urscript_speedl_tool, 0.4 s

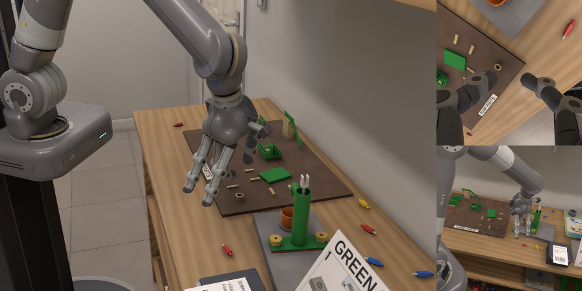R 45 498 882, 16 95 25, -70 29 -65, 30, tips 0 -28 176, 30 124 157, 0 26 178, -30 124 158. Camera 675, 0 46 89, 100 0 0

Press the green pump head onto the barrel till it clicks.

speedl(in_tool([-0.218, -0.168, 0.070, -0.01, -0.04, 0.31]), a=5)
rq_move(187)
set_thumb([0.000, -0.022, 0.000])
set_index([0.000, 0.000, 0.000])
set_middle([0.000, 0.021, -0.001])
set_ring([0.000, 0.000, 0.000])
